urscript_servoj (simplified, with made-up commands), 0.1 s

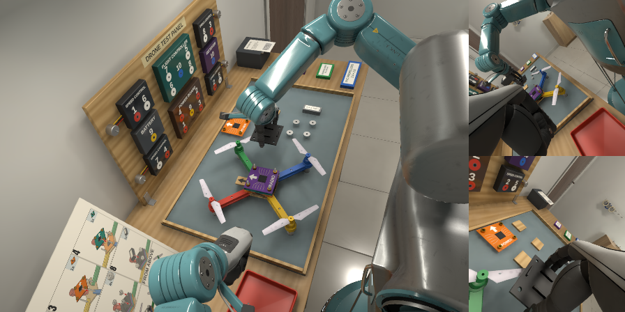R joints 133 23 -125 102 94 -98 152, 531 -220 112, 0 -2 -100, 12 -99 2, 75, tips 16 2 125, 21 92 125, 4 92 125. L joints 134 71 -105 128 124 -62 -33, 396 194 183, 0 0 -100, -8 100 0, 0, tips 21 -44 80, 17 -47 124, 6 -43 74. Torso joints 171. Base. Camera 234 378 778, 38 -54 -75, -88 -47 -11
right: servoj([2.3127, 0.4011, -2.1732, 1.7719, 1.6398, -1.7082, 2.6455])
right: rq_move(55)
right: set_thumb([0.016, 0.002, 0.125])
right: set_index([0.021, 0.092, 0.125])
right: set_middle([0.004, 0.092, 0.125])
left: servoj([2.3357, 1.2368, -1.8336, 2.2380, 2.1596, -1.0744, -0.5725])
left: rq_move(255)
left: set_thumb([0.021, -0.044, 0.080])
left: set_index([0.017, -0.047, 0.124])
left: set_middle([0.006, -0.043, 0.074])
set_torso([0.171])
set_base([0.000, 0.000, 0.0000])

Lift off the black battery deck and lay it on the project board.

right: servoj([2.3196, 0.5161, -2.2179, 1.7357, 1.5610, -1.6962, 2.5228])
right: rq_move(94)
right: set_thumb([0.015, 0.015, 0.126])
right: set_index([0.021, 0.082, 0.126])
right: set_middle([0.004, 0.088, 0.125])
left: servoj([2.3360, 1.2364, -1.8334, 2.2378, 2.1595, -1.0752, -0.5718])
left: set_thumb([0.022, -0.044, 0.080])
left: set_index([0.017, -0.048, 0.125])
